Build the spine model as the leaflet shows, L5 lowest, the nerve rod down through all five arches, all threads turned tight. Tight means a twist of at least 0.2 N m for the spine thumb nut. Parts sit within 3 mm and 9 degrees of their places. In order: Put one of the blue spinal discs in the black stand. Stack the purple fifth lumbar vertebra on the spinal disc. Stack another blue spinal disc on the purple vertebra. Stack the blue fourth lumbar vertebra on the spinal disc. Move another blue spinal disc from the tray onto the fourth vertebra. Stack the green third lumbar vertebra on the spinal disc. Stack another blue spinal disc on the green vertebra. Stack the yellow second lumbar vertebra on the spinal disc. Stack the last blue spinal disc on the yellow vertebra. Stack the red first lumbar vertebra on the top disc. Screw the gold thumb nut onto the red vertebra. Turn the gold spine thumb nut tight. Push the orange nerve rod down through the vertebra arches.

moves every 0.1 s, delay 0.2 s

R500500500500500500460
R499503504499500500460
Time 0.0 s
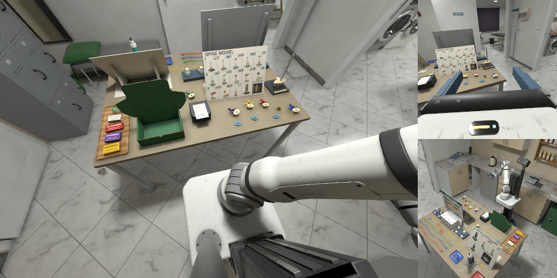C560 R626593297504506600600498496110e567519260 E487559

R498508511498500500460
R497515522496500500460
R495523532495500501462
R494529540494501501500
R493533544493501501500
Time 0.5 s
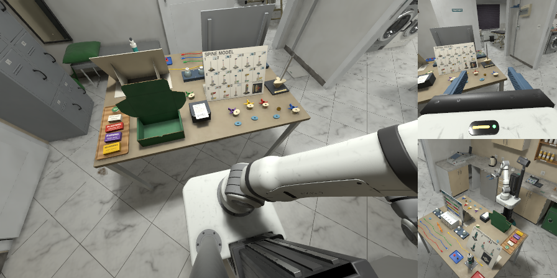C560 R625597303504510599600498496084e568519262 E487559

R493533546492500500500
R492534546491500500500
R492534546491501501500
R492534546492501501500
R493534546492501501500
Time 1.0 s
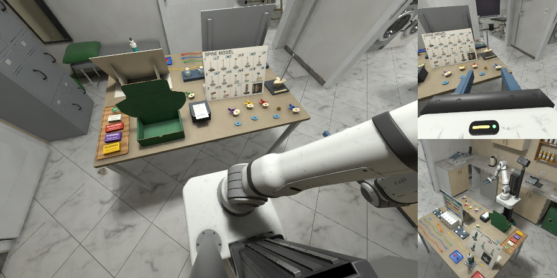C560 R622613326504523597600499496060e572520270 E487559

R493535546492501501500
R493534546492500500500
R493534546492500500500
R494534546491501501500
R493534546491501501500
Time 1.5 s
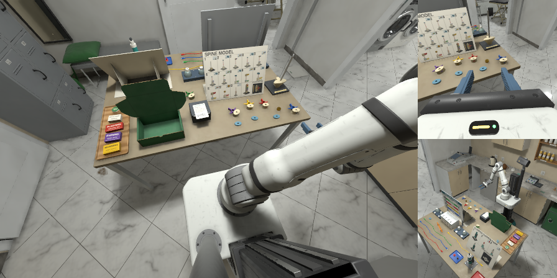C560 R618629347505534594600499495060e579524284 E487559

R493534546492501500500
R493534547492501500500
R493534546492501501500
R493534546492500501500
R494532543493501500500
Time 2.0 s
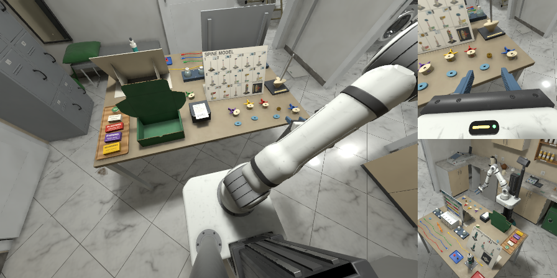C560 R614648373505549587600500494060e584531303 E487559

R495529540493501500500
R495522531495501500500
R497515522497500500500
R499508512498500500500
hold
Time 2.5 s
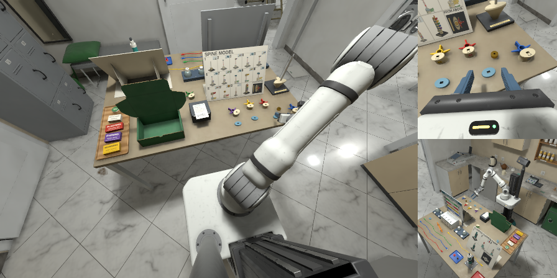C560 R611662392505558581600500493060e584541321 E487559

R500500501
hold
hold
R500505503
R501511507
R502517512501500500500
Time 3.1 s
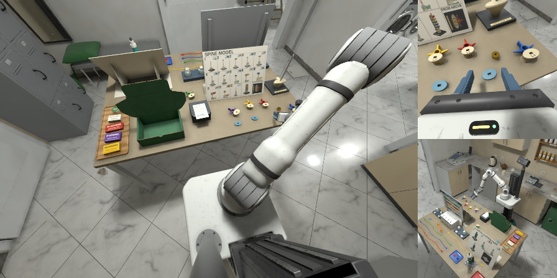C560 R611664394505559580600500493060e584542324 E487559

R502520513501501500500
R502519511
R501516508
R501512505
R500510503
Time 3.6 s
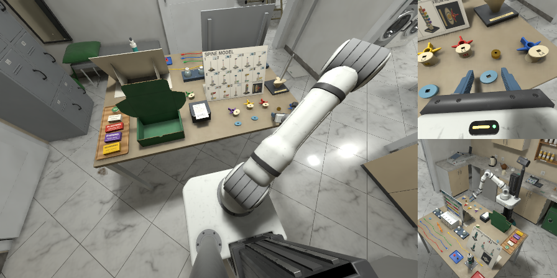C560 R612672399506558581600500493060e587550330 E487559

R500506501
hold
R500500500
R500499500500500500460
R500500500500500500460
R500500500500500500460
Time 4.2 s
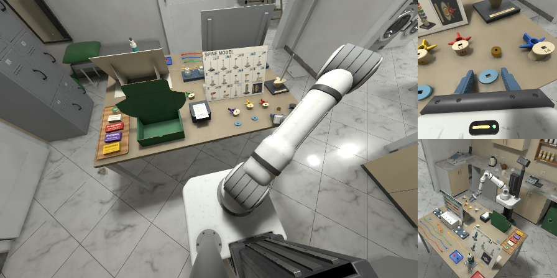C560 R612676401506558581600500493060e588553333 E487559

R500500500500500500460
R500500500500500500460
R500500500500500500490
R500500500500500500490
R500500500500500500490
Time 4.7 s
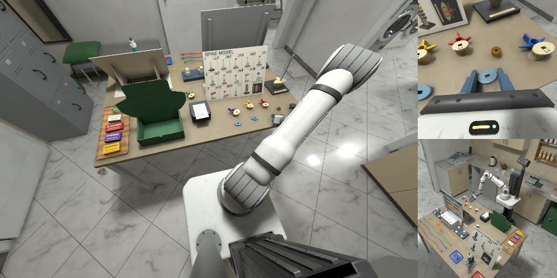C560 R612676401506558581600500493043e588554333 E487559

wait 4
R500491500
R500480501
R502466505
R503459512
R506455524500499500500
R508456534500498500500
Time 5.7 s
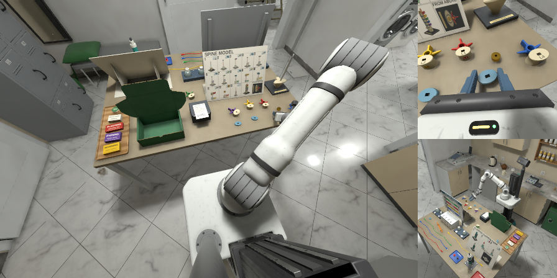C560 R612669401506558581600500492043e585548330 E487559

R510458540
R510460541500499499500
R510460542500499499500
R510460542500498500500
R511460542
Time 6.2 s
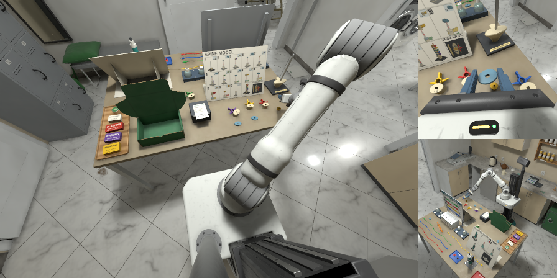C560 R616648417504559581600500495043e576540327 E487559

R510460542501499500500
R510460542501499500500
R510460542500498500500
R510460543500498500500
R510460542
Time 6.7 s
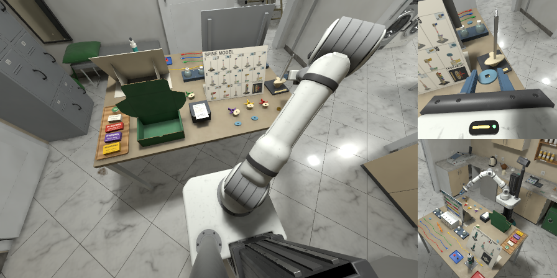C560 R621628439502559581600500498043e573540331 E487559

R510460542501499500500
R509460542501498500500
R509463539
R508467534500499500500
R506475525
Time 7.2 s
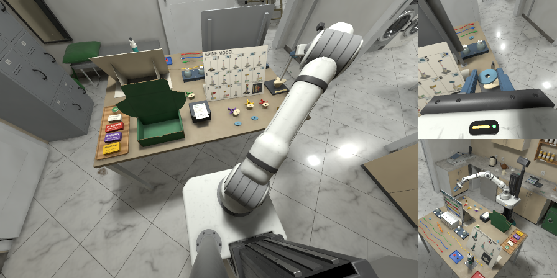C560 R626608460499559580600500501043e575549339 E487559

R504483517
R502492509
R501496503
hold
hold
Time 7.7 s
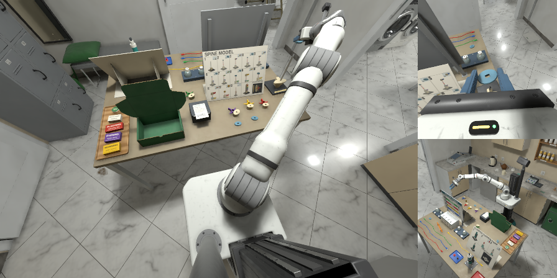C560 R629597471499560580600500502043e578561347 E487559

hold
R501509498
R502518495501500501500
R502528494
R502531494
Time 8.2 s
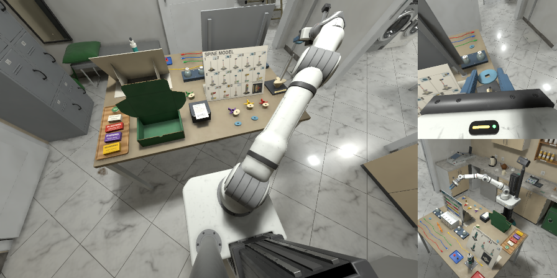C560 R629599471498560580600500502043e578561347 E487559

R501529496500501500500
R501524498
R500519499
R499518500
R500519500
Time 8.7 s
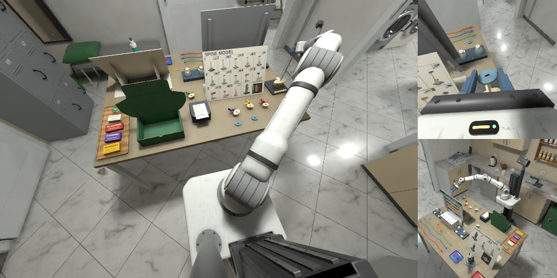C560 R630612469499559581600501501043e579561346 E487559

R500521500
R500531500
R500541499
R500550500
R501553499
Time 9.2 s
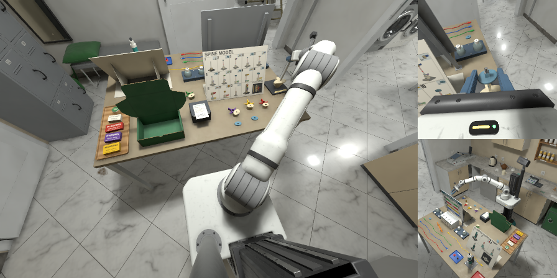C560 R630625469499559581600501501043e580564348 E487559

R500554499
R500552499
R500543499
R500532499
R500520499
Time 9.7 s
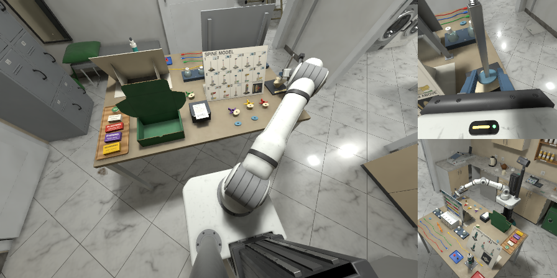C560 R630648469499559581600501501043e583575352 E487559

R500514499499500500500
hold
R500504499
hold
hold
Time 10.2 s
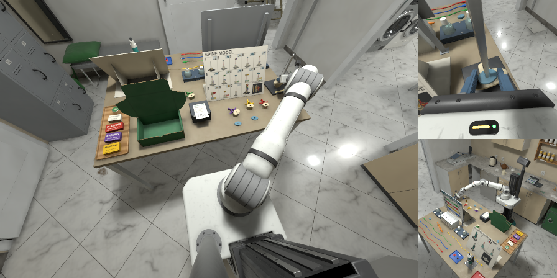C560 R630658470499558581600501501043e584582354 E487559

R500504499499500500514
hold
hold
hold
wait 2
R499501496
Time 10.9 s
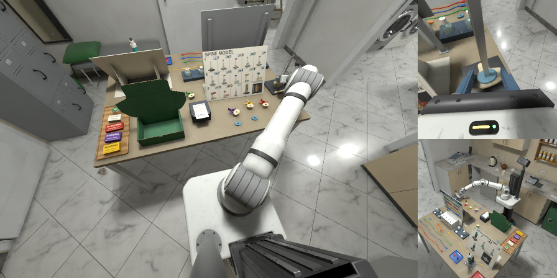C560 R630658469499559581600500501057e584582354 E487559

R499499488
R499496476500499500510
R496492464
R485491459500496500500
R469495460499493500500
R457502464499490500500
